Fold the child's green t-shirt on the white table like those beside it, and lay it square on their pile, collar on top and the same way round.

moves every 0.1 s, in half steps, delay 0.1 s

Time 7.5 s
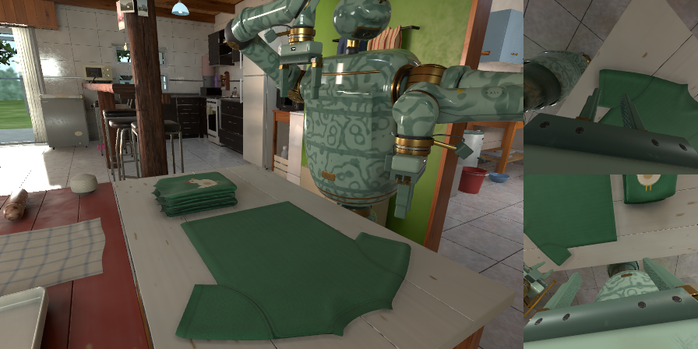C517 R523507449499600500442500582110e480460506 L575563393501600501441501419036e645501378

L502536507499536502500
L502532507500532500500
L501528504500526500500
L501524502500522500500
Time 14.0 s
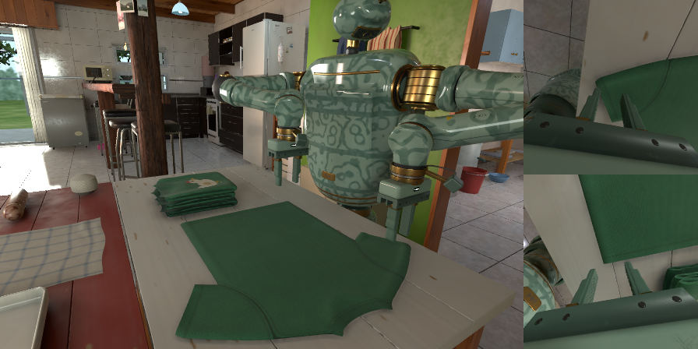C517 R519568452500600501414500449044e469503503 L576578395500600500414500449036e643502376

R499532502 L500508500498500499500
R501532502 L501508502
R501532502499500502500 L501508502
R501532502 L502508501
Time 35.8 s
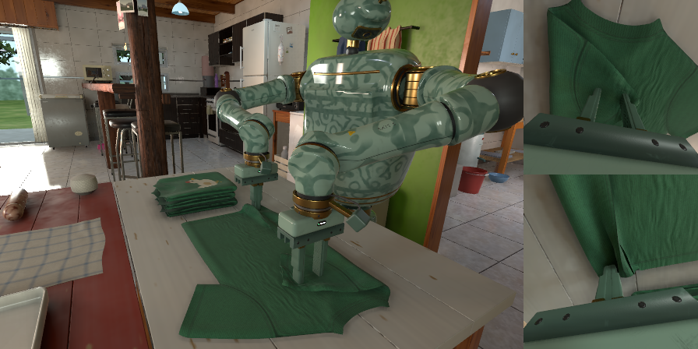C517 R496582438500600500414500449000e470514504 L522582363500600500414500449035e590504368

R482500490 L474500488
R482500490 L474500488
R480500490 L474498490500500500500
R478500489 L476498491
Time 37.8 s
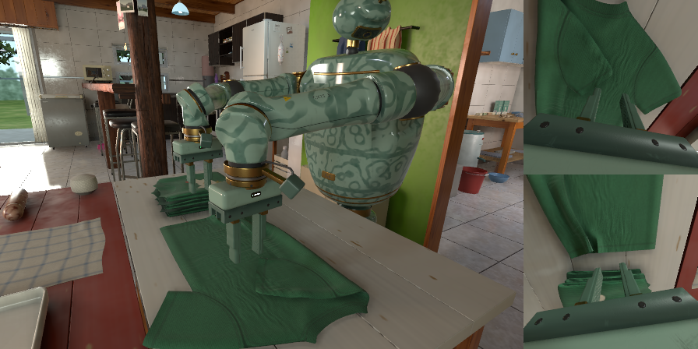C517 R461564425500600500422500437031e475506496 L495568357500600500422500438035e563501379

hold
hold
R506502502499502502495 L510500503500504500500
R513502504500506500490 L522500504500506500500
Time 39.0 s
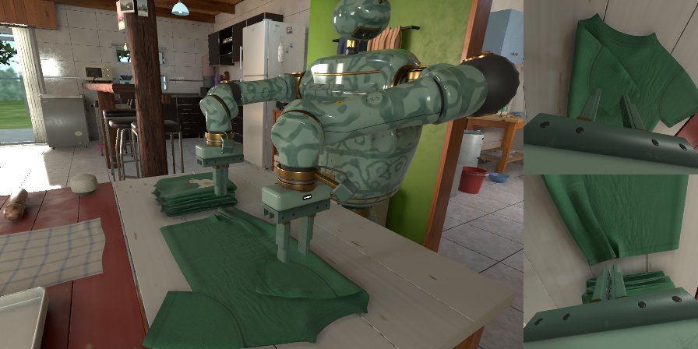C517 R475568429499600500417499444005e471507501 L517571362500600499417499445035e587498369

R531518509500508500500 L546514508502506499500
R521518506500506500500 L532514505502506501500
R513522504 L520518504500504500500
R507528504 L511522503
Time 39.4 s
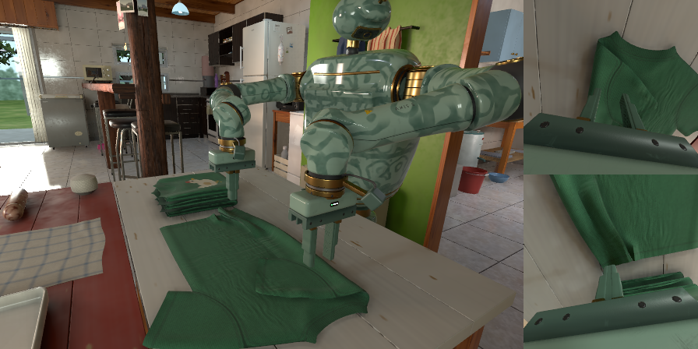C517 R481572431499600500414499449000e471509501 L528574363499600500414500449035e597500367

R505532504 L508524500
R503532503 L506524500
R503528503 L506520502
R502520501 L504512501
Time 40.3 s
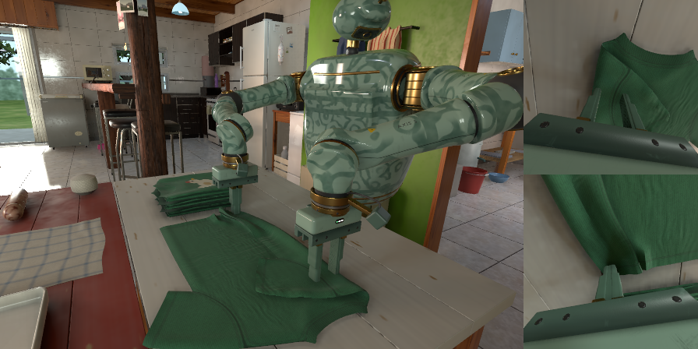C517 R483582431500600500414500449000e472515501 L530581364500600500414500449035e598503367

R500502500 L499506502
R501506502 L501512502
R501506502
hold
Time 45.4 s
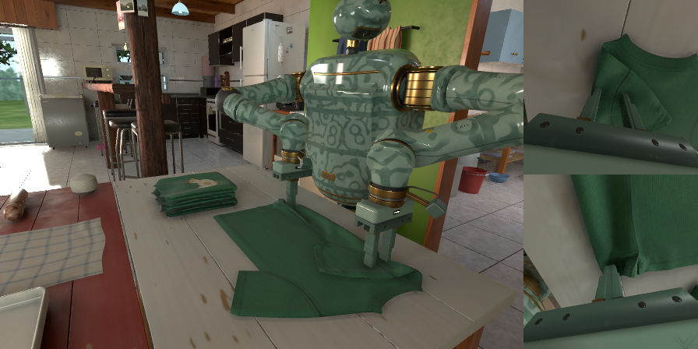C517 R522583452500600500414500449000e472512501 L559583378500600500414500449035e627503370

R500494500 L502496501498500499500
R500486500 L502490501
R500476500 L499482502
R500468500 L498474501
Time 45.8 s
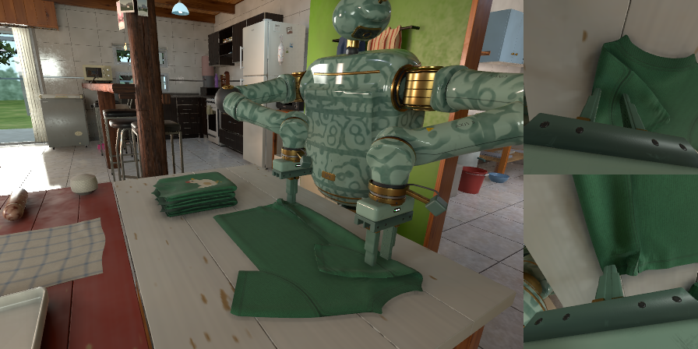C517 R522582452500600500414500449000e472511501 L560582378500600499414500449035e627502370

R500468500 L498472499
R498470499500502500510 L496474499
R491474495500502500507 L487476496501500498500
R480478490500500500504 L472478489
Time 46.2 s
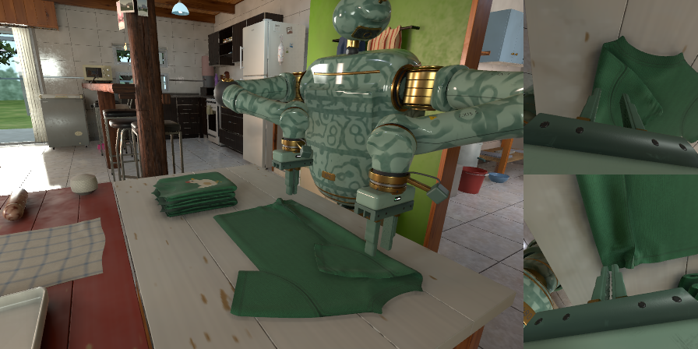C517 R522575452500600500414500450006e471506501 L559577378500600500414500449035e628501370

R463482483 L451480481e457486489
R451482475500500500505e492498512 L435480472e439484488
R440484469e492502512 L424482467e428486489
R436486468500500500505 L419484465
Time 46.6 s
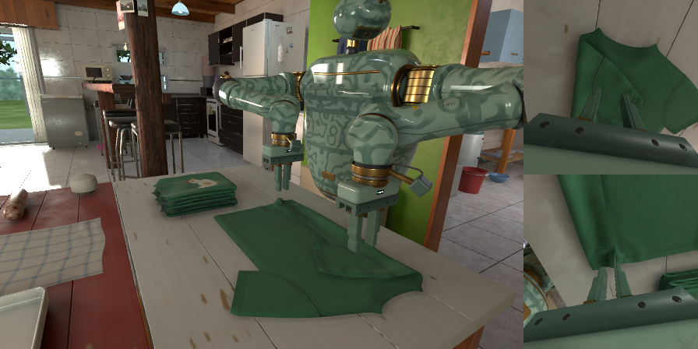C517 R513570447500600500414500450014e469504503 L547572372501600500414501449035e618499368

R438490469 L420488467
R444494471 L426492469
R447498474 L430498470
R449502474500500500504 L431502471499500502497
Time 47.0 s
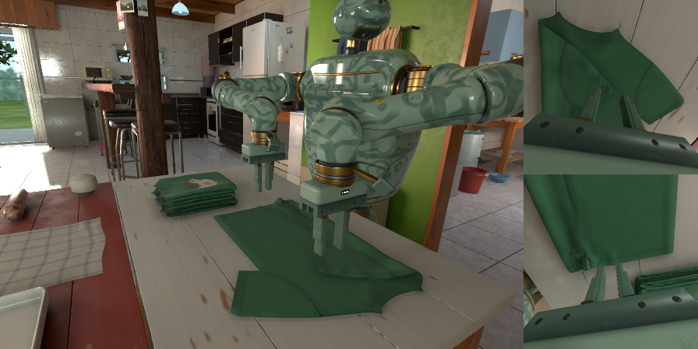C517 R500569440500600500414500450019e468504504 L530569364501600500414501449035e601497367

R447506474 L431504471499500502497
R447508474 L432508469
R449510474 L432510469
R451512475499500502504 L433512472
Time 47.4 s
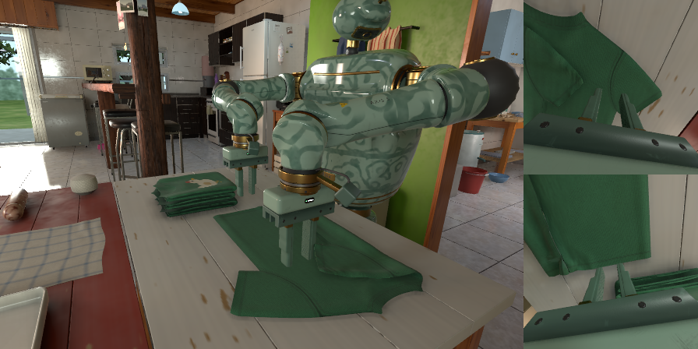C517 R488570434501600500414501450023e469506503 L515571357501600500414501449032e586500369

R455514476 L441514474
R462514480 L450516479
R471514485 L462516482500500500500
R478514489 L471514487
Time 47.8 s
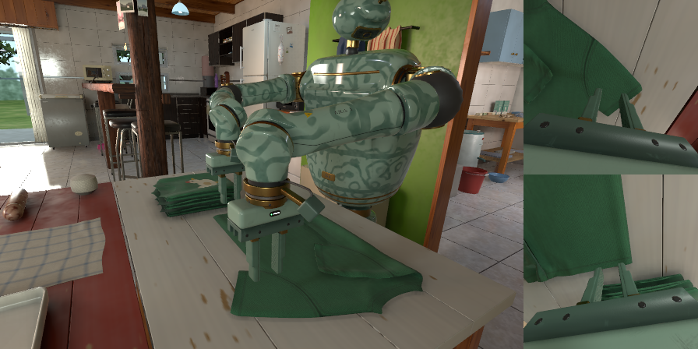C517 R479573429500600501414501450027e472509500 L502574352501600500414501449032e570504375

R487518494 L484518491
R492520498499500502503 L491522495
R496522501 L495524496
R496524501 L494524498
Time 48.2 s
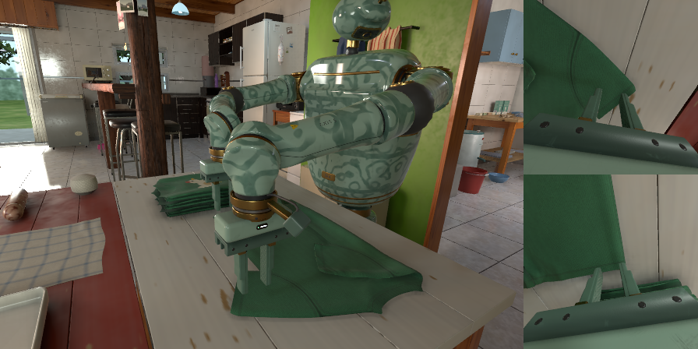C517 R476577427500600500414500450030e473512499 L498578350501600500414501449032e562508380

R498518499 L496520499
R498512499 L498514499
R500506500
hold
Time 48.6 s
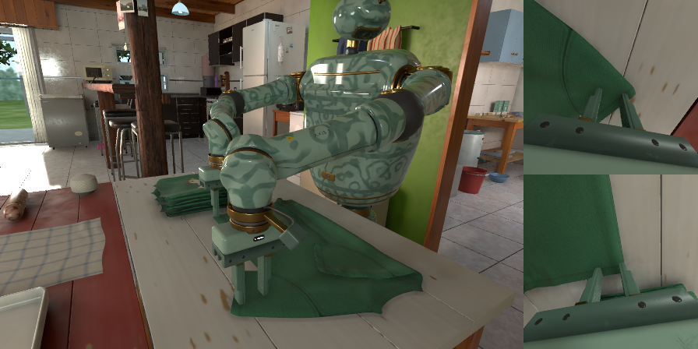C517 R475581427500600500414500450030e474515498 L497582349501600500414501449032e560511382

hold
R500502500 L501500496
R498504499 L500502492
R499506498 L499504489
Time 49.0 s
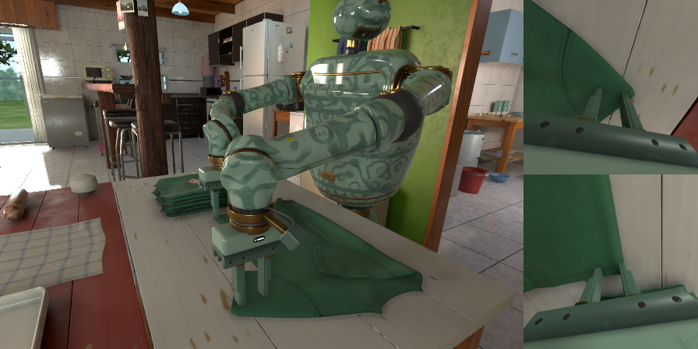C517 R475582427500600500414500450030e474515498 L497582348501600499414500449032e559511382

R499506498 L499506489499500502500
R500506500499498498500 L500508492
R500506500499498498497 L499508496
R500504500500500500496
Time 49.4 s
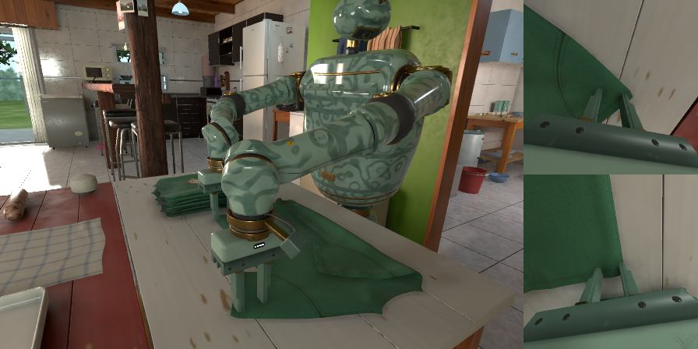C517 R475583427500600500414500449030e475516498 L497583346500600499414500450032e557513384

hold
R500502500500500500503
R500502500500500500500
hold
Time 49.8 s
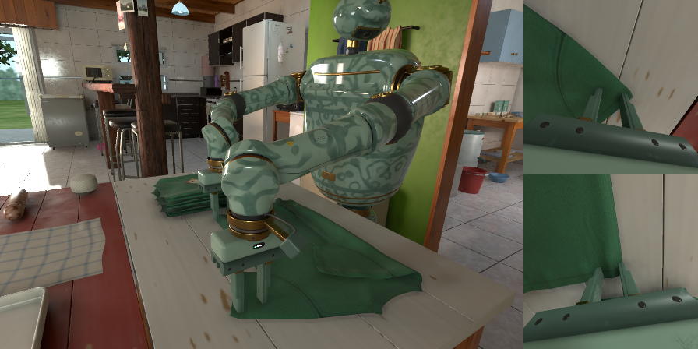C517 R475583427501600500414500449029e475516498 L497583346500600499414499449032e556513385

hold
hold
R501504502500500500496 L502508501502498499495
R501506502501500502490 L504508501502498499490
R501506502501500502496 L506510502
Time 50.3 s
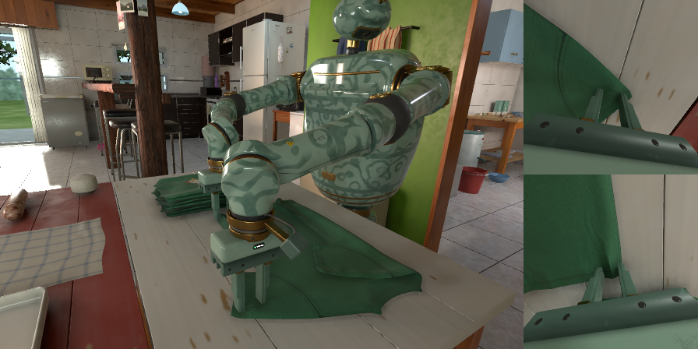C517 R475583427501600500414500449026e475516498 L497583346500600500414500449028e556513386

R503504503500500500497 L508508502500500500497
R503504503 L508508502
R503506503500500500497 L508508502501500498495
R505506504 L508508502
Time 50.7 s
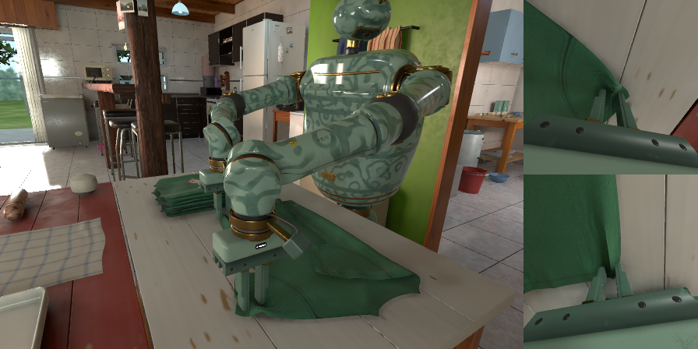C517 R476583427500600500414500449014e474516498 L498583347499600500414499449015e558513384

R505504504502500501497 L508508502501500498497
L507508504
R504506501500500500497 L507508504501500498497
R505504504 L507508504
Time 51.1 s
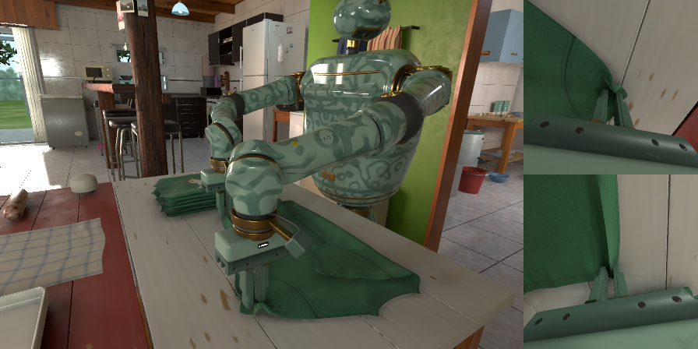C517 R476583428500600500414500449011e474516498 L498583347499600500414500449012e560512382

R505504504500500500495 L508508502501500498495e505496497
R503506503 L508508502
R503506503 L508508502
hold
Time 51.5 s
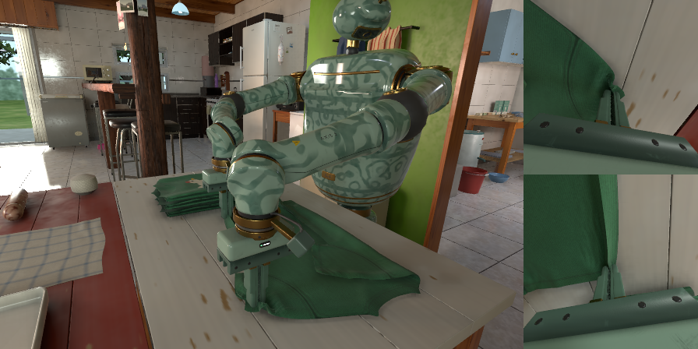C517 R477583428500600500414500449002e474516499 L499583348500600500414500449003e561511381

L506508502
hold
hold
hold
R501504502 L504504501500502500500
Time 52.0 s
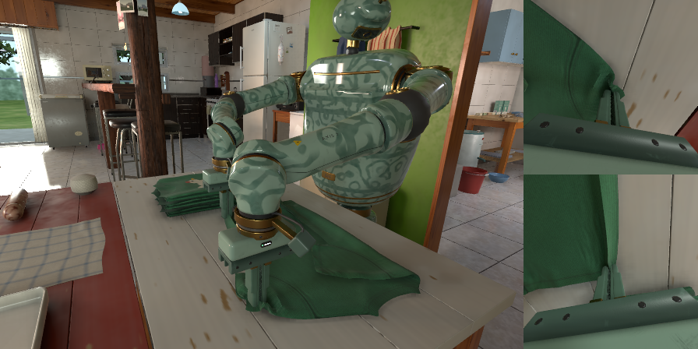C517 R477583428500600500414500449002e474516499 L500583348500600500414500449003e562511381

R503502503499502502500 L506498502498502501500
R503498503498502506500 L508490502497502503500
R503496503496500507500 L508482502496500505500
R503492503496500507500 L509476505495500509500
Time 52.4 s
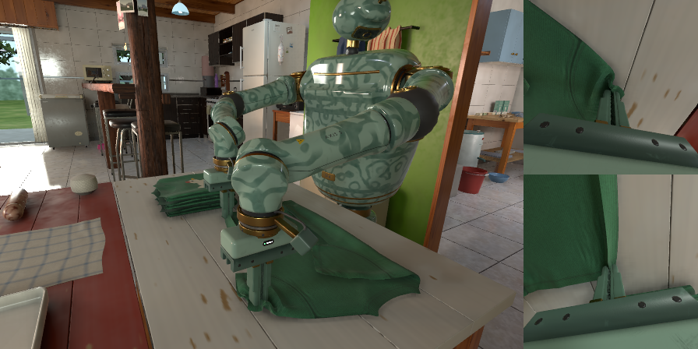C517 R478583428498600499414498450002e473516500 L500582348498600499414498450003e565510378

R505488504495500509500 L512472508495500511500
R507486504495500511500 L518468510495500511500
R509486505494500513500 L525466514495500511500
R509486505492500514500 L532464518492500512500
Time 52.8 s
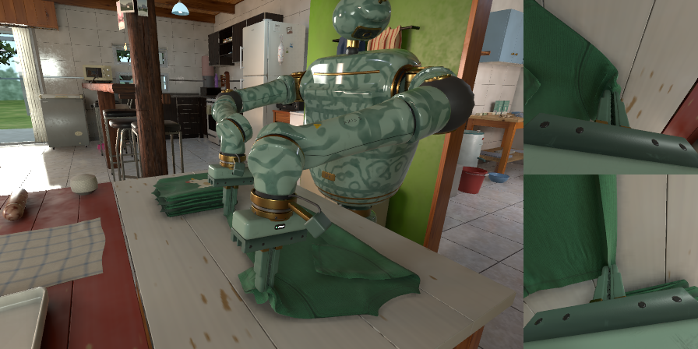C517 R478581429492600496414491450002e472514502 L502578349492600495414491450003e575505373

R511484505492500514500 L538464520492500514500e574470476
R514484508493500515500 L541468523493500515500
R514486508493500515500 L544470526494500513500
R514488508492500514500 L548474527492500512500
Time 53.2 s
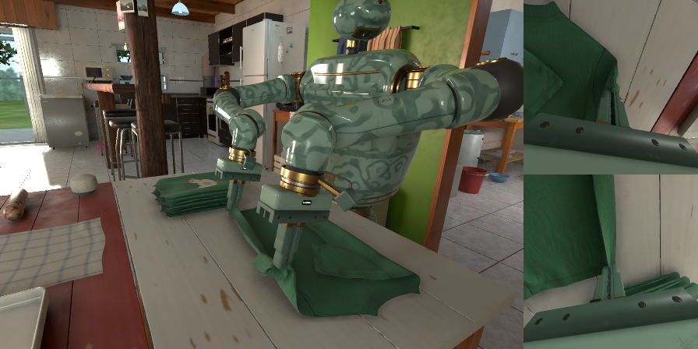C517 R481578430480597489416478451002e470511503 L511569354481597489416478451003e591499368

R517490512492500512500 L551478530492500514500
R517492512494500513500 L553484531492500514500
R518492510493500515500 L555488531492500514500
R518496510492500514500 L555494531494502513500
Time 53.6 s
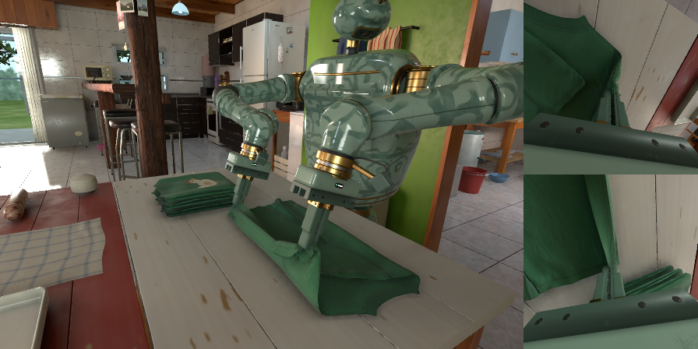C517 R484576432471594483419466453002e469509504 L522565361470594482419466452003e609498367

R518496510492500514500 L555498531494502513500
R518500510492500514500 L553502531492500514500
R516500509493500515500 L552508528492500514500
R516502509493500515500 L550514528492500514500
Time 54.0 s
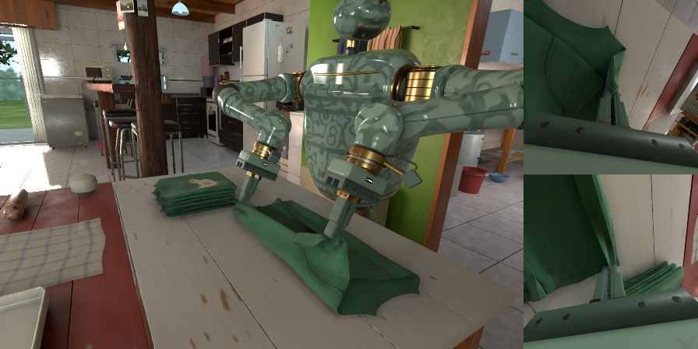C517 R488575434461589477423455455002e469508503 L534564368460589477423454455003e625500369

R516504509492500514500 L547518525492500512500
R514506508492500514500 L543522523492500512500
R512508508492500514500 L539526522492500514500
R511508505493500515500 L534528519492500514500
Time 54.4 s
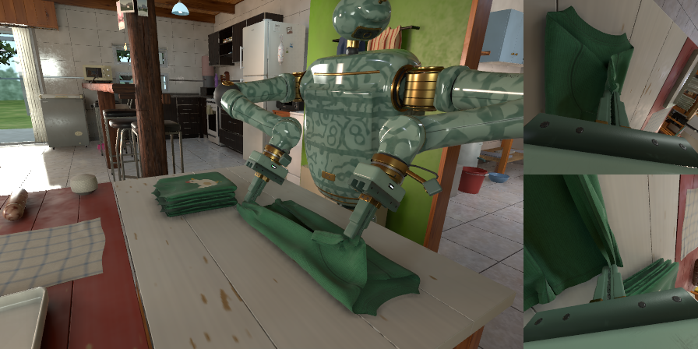C517 R491576436452584473428445458002e471508501 L543567373453584472428445458003e638503374

R509510505494500513500 L526526516492500512500
R507510504493500510500 L519526512495500511500
R505508504493500510500 L514524508495500511500
R503506503495500509500 L511520505495500509500
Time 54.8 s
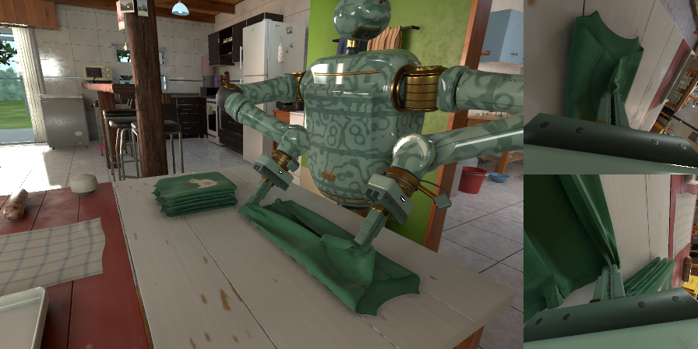C517 R493578437444576467434435462002e473510498 L550574378444576467434435461003e644504377

R504506501496500507500 L509516505496500507500
R502506501498500506500 L505514504496500505500
R499504502498500506500 L503510503497500503500
hold
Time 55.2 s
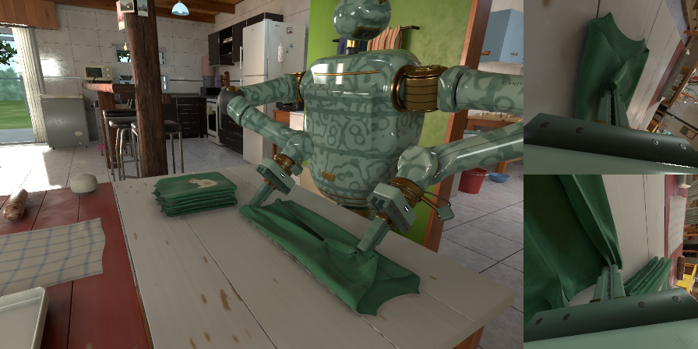C517 R494580438440572465438430464002e475512497 L552578379440572465438430463003e645504378

hold
hold
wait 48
R502498501 L500500500
R505498504 L498500499499500502500
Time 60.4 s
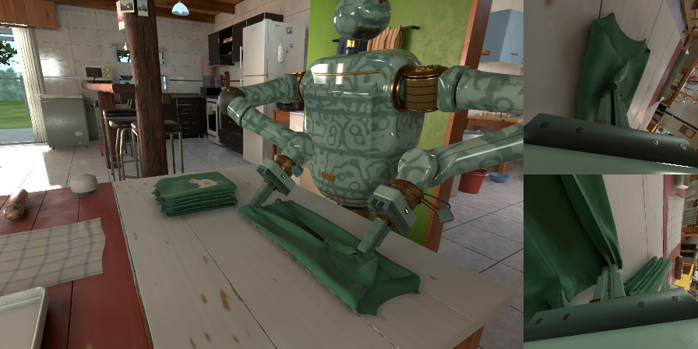C517 R494580438439571465439429464002e475512496 L552579379440571464439430464003e645505378

R509498505 L494500498
R511496505 L493498496
R510496507 L493498496
R510496507 L493498496
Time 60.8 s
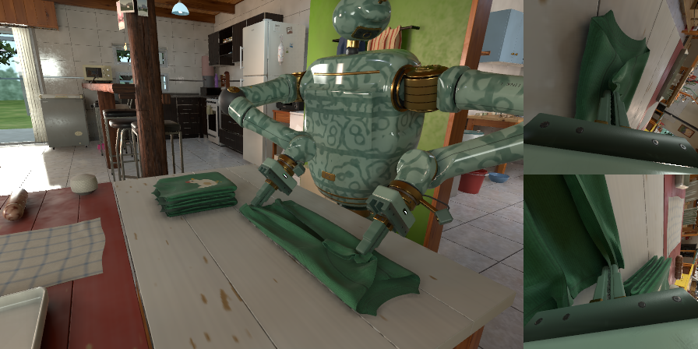C517 R495580438439571465439429464002e475512496 L551579378439571464439429464003e644505377

R510498507 L494498498
R509498505500498500510 L496498499499500502510
R509496505500498500506 L500498500499500502505
R507496504
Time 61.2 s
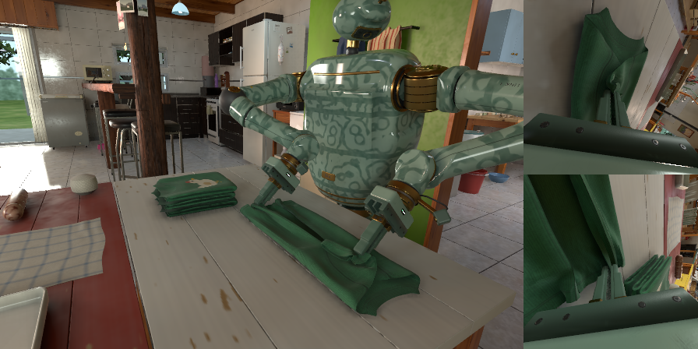C517 R498579440439571464439429464012e476512495 L550579377439570464439429464013e643505377

R507496504 L503496503500500500508
R507498504500500500513 L503494503500500500516
R505498504 L503492503
R505498504500500500515 L503494503500500500507
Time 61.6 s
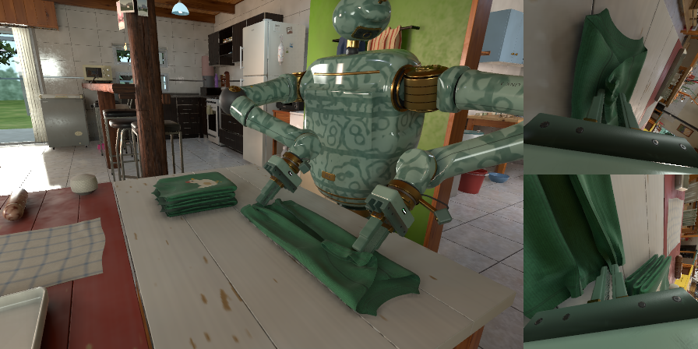C517 R499579441439571464439429464011e476512495 L550578378439570464440429464023e644505377

R505498504 L504496501
L504496501
hold
hold
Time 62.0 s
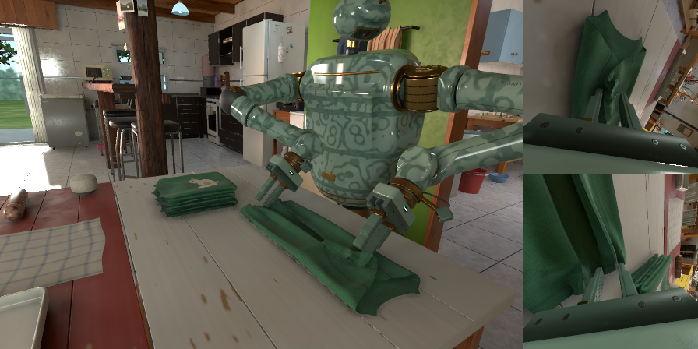C517 R500579441439571464439429464026e476511494 L551577378439570464440429464030e645504378

R500498500
hold
L500498500501500498500
R501494502501500496500 L502496501505500489500
R503488503502500492500 L505492504510500480500
R505482504505500491500 L508486507511500476500
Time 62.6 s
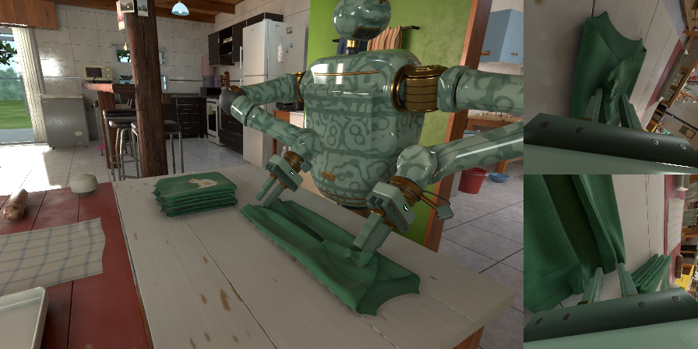C517 R500578441439571464439430463026e476511495 L551577378440572465438430463030e645504377

R505478504505502491500 L512484508513500477500
R507474504505502491500 L514480508513500477500
R507472504505500491503 L514478508513500477503
R507472504505500491500 L510478507513500477500
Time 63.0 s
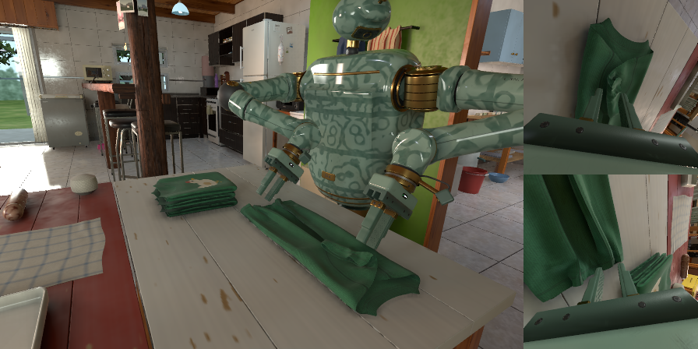C517 R501573442445577467434436461026e474507496 L553573379455585473427447457030e644503377

R507476504505502491500 L507480506513500477503
R507478506502512488500 L496480507508510481500
R507480511496522484504 L484480510502520486500
R506482514495526482500 L470480516500524485500e451488477
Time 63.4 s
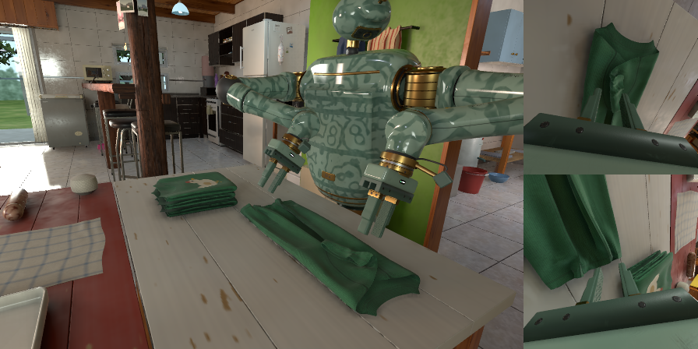C517 R503569443449581471429442461029e473503497 L555569381468593481419462455034e640502375

R506482516495526482503 L456480520500526487504
R504482520497526482500 L442478524502526488500
R504482522497526482500 L436478531502524488500
R503484524495526482500 L428478537500524487500
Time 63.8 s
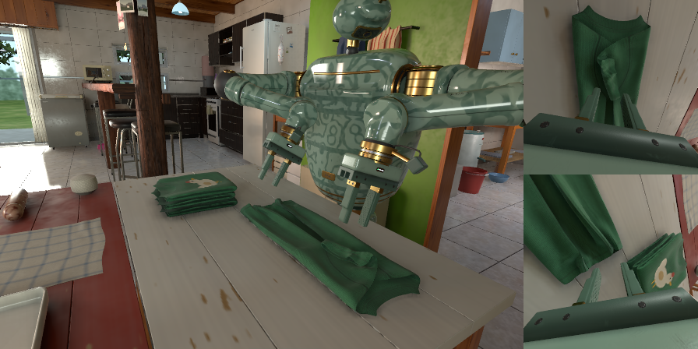C517 R504564447457587478414452480036e471499500 L545564385475596488408472473038e627500370

R503484526495526482505 L423480540499526489504
R501484525497526482500 L420482543501526490500
R501486525496526484500 L422482545502524488500e389476506
R501488525494526484500 L425484548502524488500e391478515
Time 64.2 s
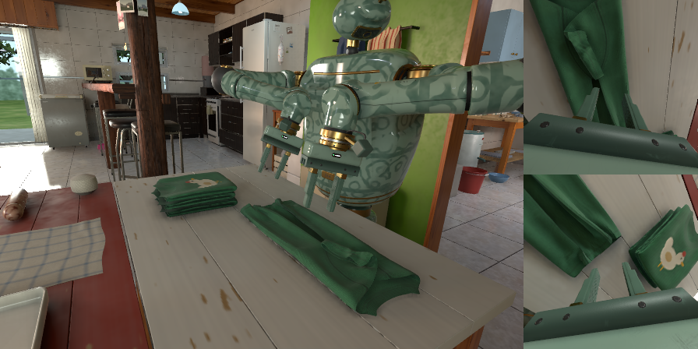C517 R504561452465592483407464499041e468495505 L529560393482598492402481492042e603496367

R501488523495528482505 L429488549499526489504e399484522
R502492521497526482500 L437492550499526489500
R501494519496526484500 L446492548501524490500
R499496518498526485500 L453496553502526492500
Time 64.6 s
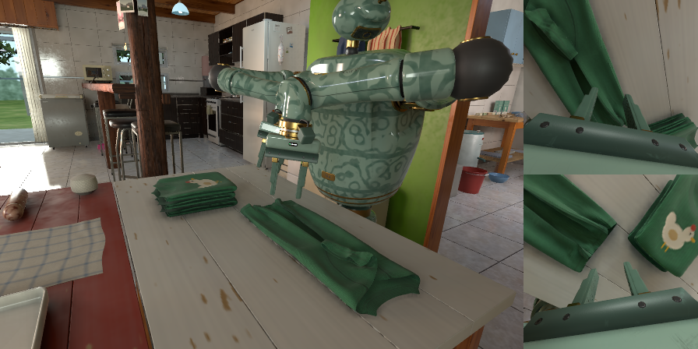C517 R504558457474596486405477520046e465493511 L513558403491599494401491511046e580492371

R497496516499524489500 L456498556501528496500
R499498516500526492500 L455500560501528498500
R499498518502526492500 L451500565501528498500
R497496518503524490500 L450500568500528500500
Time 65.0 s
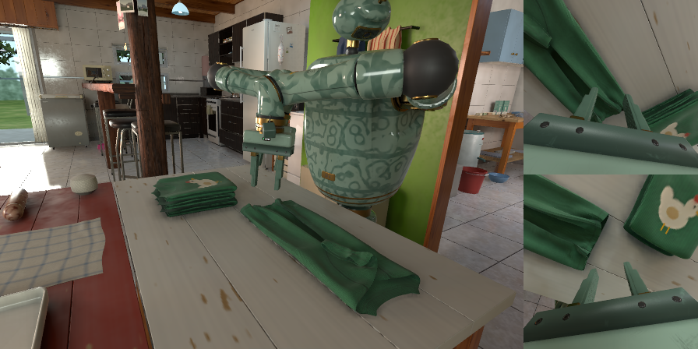C517 R504558461481598490409486539046e463492515 L502557414495600497405496531046e565493378

R497496518501524490500 L450500570500528500500
R497498516500526492500e495502517 L451500571501528498500
R497498516502526492500 L451498571501528498500
R498498514502524492500 L454498570501528498500
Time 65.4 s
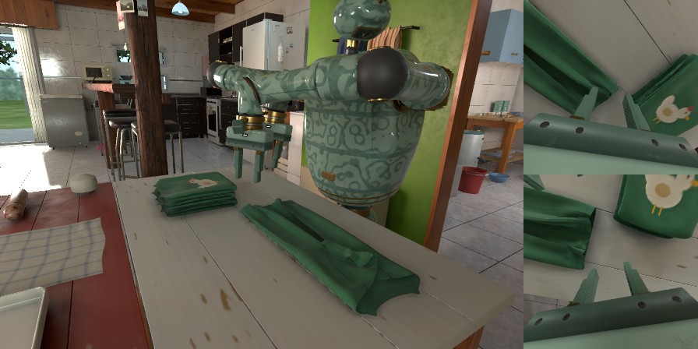C517 R503557464485599493416491554046e462491519 L492558428496600498413497548046e551494389

R498498514501524490500 L457500566501528498500
R498498514501524490500 L461500559501528498500
R498498512500526492500 L465500554501528498500
R500498508500526492500 L472500546501528498500
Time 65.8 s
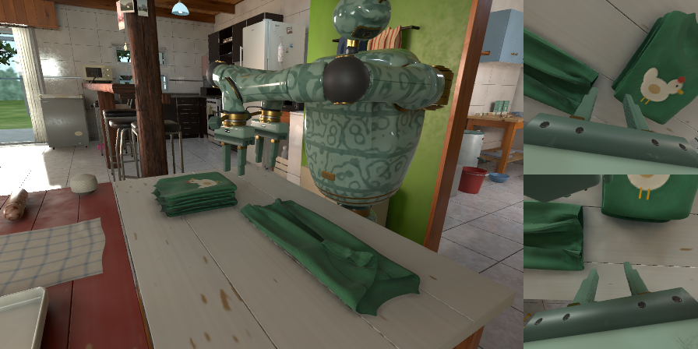C517 R502557467492600497429496570046e461490523 L480557444498600499427499568046e540497402

R500498508502524492500 L476498537502528499500
R498498506502524492500 L482498526502528499500
R499498502500524492500 L491500516501526498500
R501500502500514494500 L496500507500516500500
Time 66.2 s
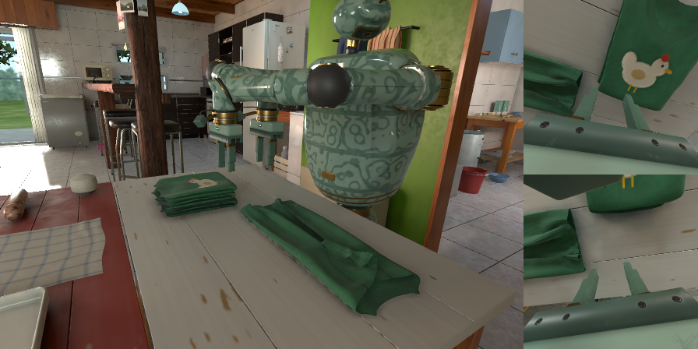C517 R502557469497600499442499581046e460489526 L475557451500600500441500581046e534499412

R501500502501504498500
hold
hold
L502498501 B499504500
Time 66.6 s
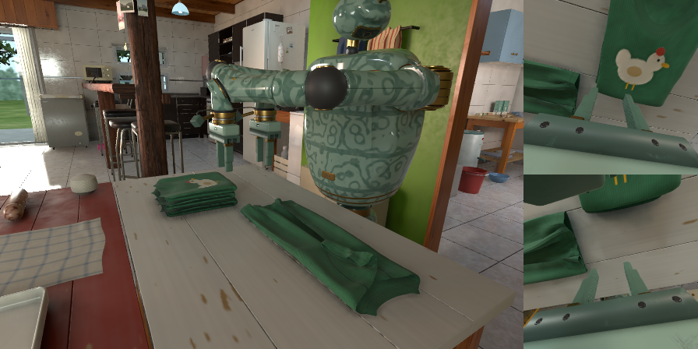C517 R502557469500600500449500586046e460489527 L474558453500600500450500586046e534500413

B497514500
R503498497 B495527500
B493538500
B491543500
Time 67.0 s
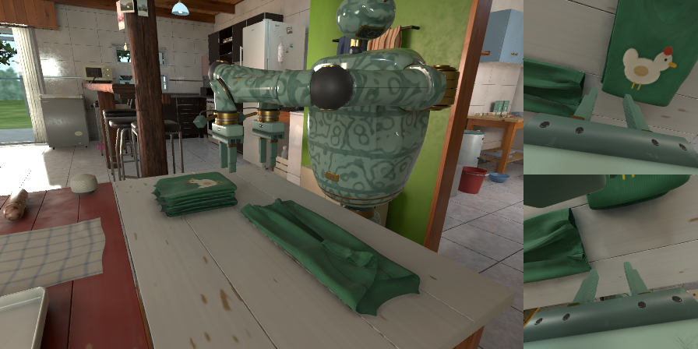C517 R506557465501600499449501586046e465489523 L478558449501600500450501586046e538500409

B491543500
B493537500
B495526500
B497513500
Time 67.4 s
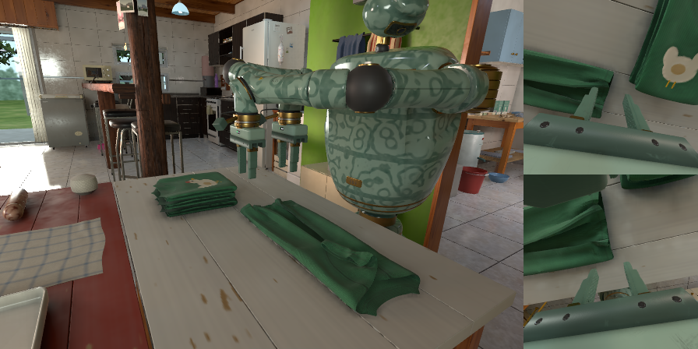C517 R520557452500600500449500586046e478489510 L492557435500600500449500586046e552500396

hold
hold
hold
hold
